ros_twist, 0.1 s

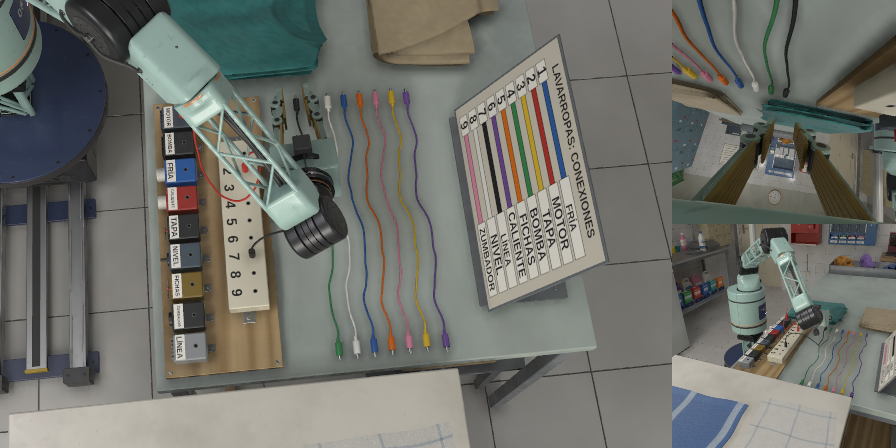R 719 -402 91, -2 92 -38, -100 -4 -5, 37. Base. Camera 644 -1233 1686, 7 33 -94, 99 -11 4

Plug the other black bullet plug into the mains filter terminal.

twist: {linear: {x: 0.008, y: 0.026, z: -0.058}, angular: {x: 0.09, y: 0.18, z: 0.00}}
gripper: {position: 0.048}
cmd_vel: {linear: {x: 0.000, y: 0.000}, angular: {z: 0.00}}
